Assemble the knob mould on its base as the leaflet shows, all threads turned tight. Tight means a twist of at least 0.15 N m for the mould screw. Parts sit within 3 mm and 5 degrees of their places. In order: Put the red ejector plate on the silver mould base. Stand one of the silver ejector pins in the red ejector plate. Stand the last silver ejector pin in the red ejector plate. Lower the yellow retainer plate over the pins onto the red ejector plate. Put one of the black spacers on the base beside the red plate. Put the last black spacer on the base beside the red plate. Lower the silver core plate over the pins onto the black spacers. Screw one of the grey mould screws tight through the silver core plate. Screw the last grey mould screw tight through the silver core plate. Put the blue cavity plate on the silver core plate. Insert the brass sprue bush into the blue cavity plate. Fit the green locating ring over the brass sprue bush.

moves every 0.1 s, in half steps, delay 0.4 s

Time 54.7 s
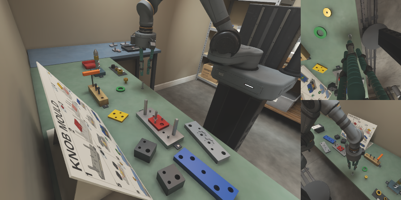C533 R495584447500600499542501591030e536472427

hold
hold
R498514500
R500530500
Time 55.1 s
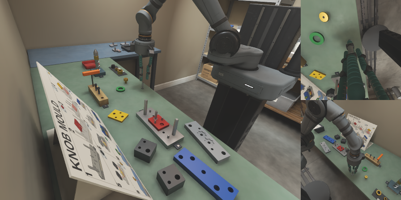C533 R495591448500600500542500591030e532476430

R500538500
R500536500
R500530500
R500522498
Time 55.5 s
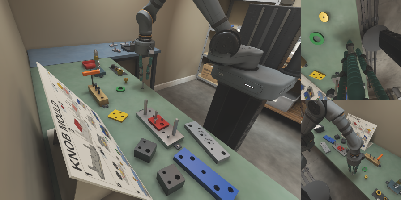C533 R495592448500600500542500591030e532476430

R500512500
hold
R500500500
R500500500500500500470
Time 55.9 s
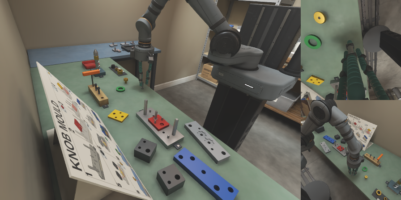C533 R495600448500600500542500591030e528480432

hold
hold
hold
hold
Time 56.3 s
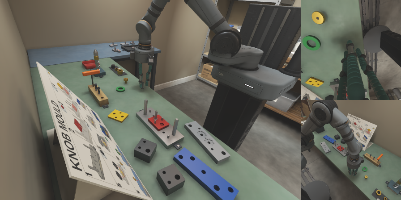C533 R495601448500600500542500591030e528481432

hold
hold
hold
hold
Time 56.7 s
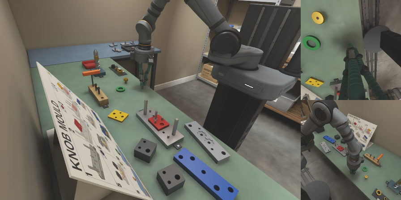C533 R495601448500600500542500591009e528481432

hold
R500472500
R500442498
R503420488
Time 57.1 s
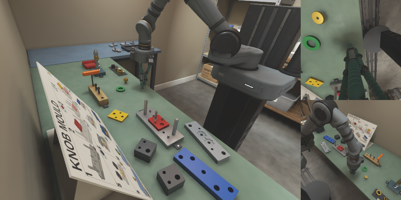C533 R495601448500600500542500591008e528481432

R509414473
R514428444
R521452417
R525476399
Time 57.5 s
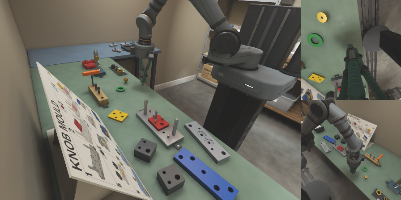C533 R495593448499600500542500591008e531478431

R529492394
R528498396
R526500395
R528500396
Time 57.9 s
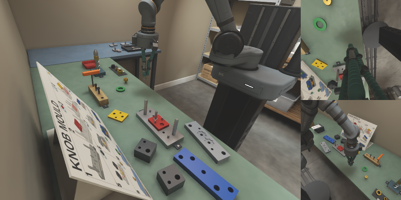C533 R498580435499600500542500591008e540469421

R529500394
R526500395
R526500395
R526500395
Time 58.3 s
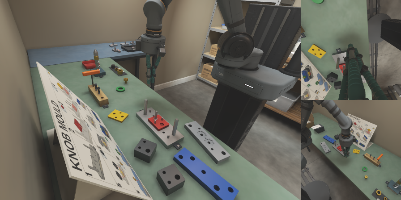C533 R504579412500600500542500591008e547466407

R528500396
R527502400
R524506405
R518526428
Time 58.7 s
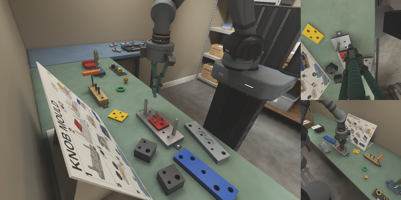C533 R510579389500600500542500591008e553466394

R512546453
R505552479498500501500
R502544492
R500526498
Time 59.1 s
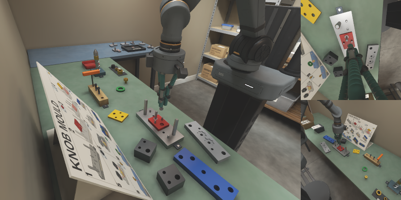C533 R516581368500600501542500591008e557467383

hold
hold
hold
hold
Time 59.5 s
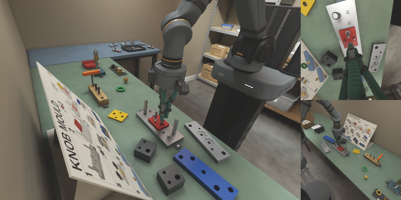C533 R517591364500600500542500591008e553471377

R500504500
R500506500
R500506500
R500506500
R502508500
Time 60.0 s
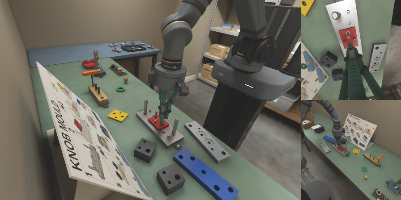C533 R517591364499600500542501591008e553471377

R502510500
R500510500
R500510502
R500512502
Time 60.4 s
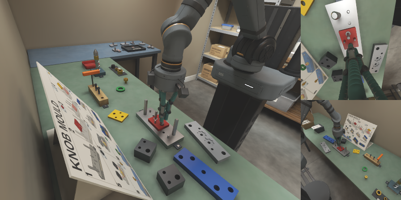C533 R517593364499600500542501591008e552472377

R500508500
R500500500
hold
hold
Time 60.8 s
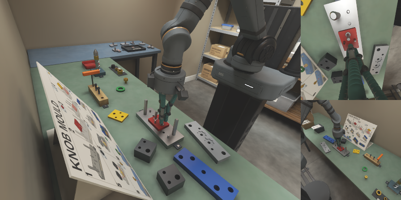C533 R517595364499600500542501591008e551473376

hold
hold
hold
R500500500500500500511
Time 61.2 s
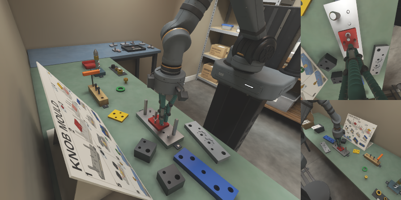C533 R517595364499600500542501591008e550473376

hold
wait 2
R500500500500500498540
R498480500500500498540
R496452501500498500540
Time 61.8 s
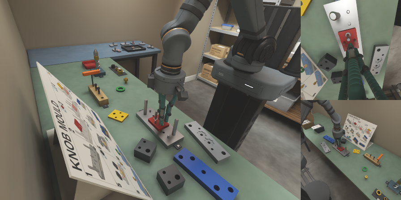C533 R517595364499600500542501591016e550473376

R482432506500492500540
R461424515500486500540
R434436527500480500537
R413456536500478500500
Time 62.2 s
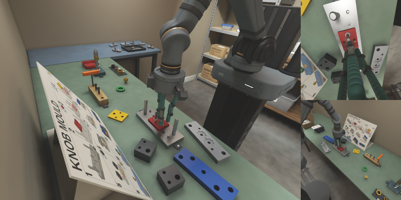C533 R517594364500600500542500591030e551473376

R402478539499476498500
R395492540500474498500
R397510540500472500500
R402526537500474502500
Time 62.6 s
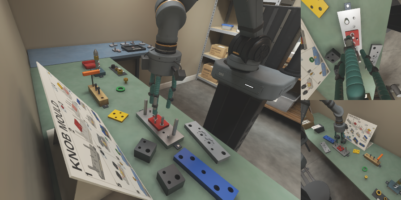C533 R509579367499600500533500594065e553468382

R413546534500474502500
R427566527500476502500
R448576518500480502500
R468576511499482504500
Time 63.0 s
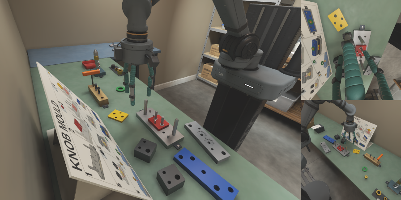C533 R488576375501600500515500599084e537474388

R484564506499486504500
R495552503500490502500
R498534500500494502500
hold
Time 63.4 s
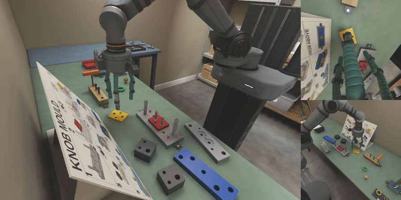C533 R472589381502600501498500600084e522486391

hold
hold
R500514500
R500528500
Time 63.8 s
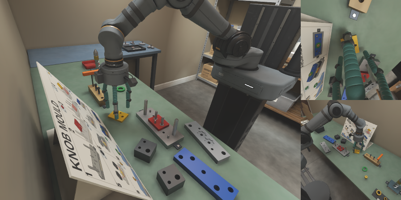C533 R470600382501600500489500599084e517493391

R502528499
R500522498
R500512500
hold
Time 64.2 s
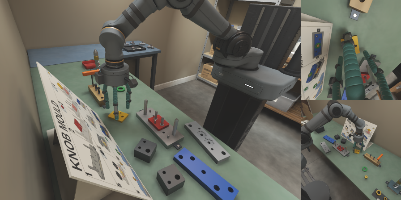C533 R470601382500600500489500599084e517493391

hold
R500500500500500500471
hold
hold
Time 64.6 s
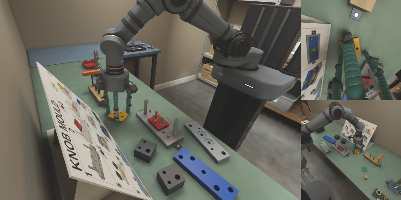C533 R471606382500600500489500599084e516496391

hold
hold
hold
hold
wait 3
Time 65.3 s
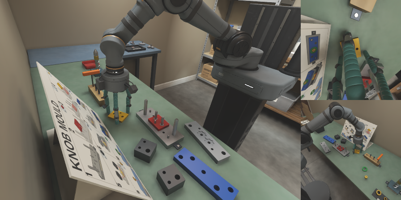C533 R470606382500600500489500599080e516496391

hold
hold
hold
hold
